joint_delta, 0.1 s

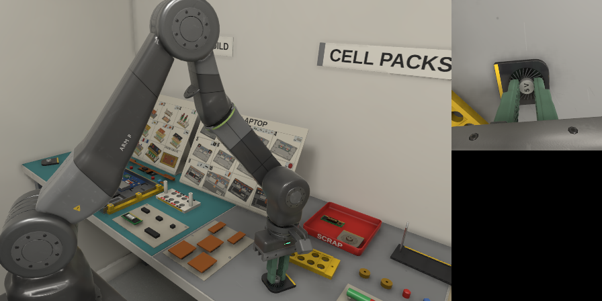R joints 28 44 95 0 41 -93, 436 -275 21, 0 0 -100, -90 43 0, 16. Torso joints 445. Base. Camera -111 -556 553, 72 59 -35, 64 -77 3

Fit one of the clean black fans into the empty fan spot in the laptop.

R501491498500511500484 B500500500
